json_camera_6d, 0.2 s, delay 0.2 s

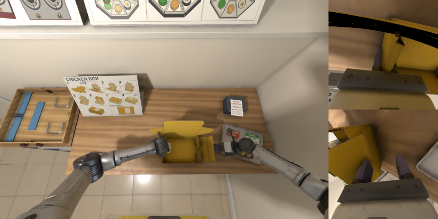R 307 233 787, -71 26 66, 71 25 66, 60. L -14 246 818, 0 36 93, 100 0 0, 9. Base. Head 0 69. Camera 887, 0 -36 -93
{"right": {"position": [0.307, 0.233, 0.787], "rotation": [-0.002, -0.933, 0.360, 0.705, 0.254, 0.662], "gripper": 0.060}, "left": {"position": [-0.014, 0.246, 0.818], "rotation": [-0.003, -0.933, 0.361, 1.000, -0.002, 0.003], "gripper": 0.009}, "base": [0.000, 0.000, 0.000], "head": [0.001, 1.201]}

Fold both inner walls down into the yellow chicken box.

{"right": {"position": [0.227, 0.228, 0.768], "rotation": [-0.002, -0.933, 0.360, 0.742, 0.241, 0.626], "gripper": 0.060}, "left": {"position": [-0.014, 0.248, 0.821], "rotation": [-0.005, -0.936, 0.353, 1.000, -0.004, 0.005], "gripper": 0.006}, "base": [0.000, 0.000, 0.000], "head": [0.002, 1.200]}
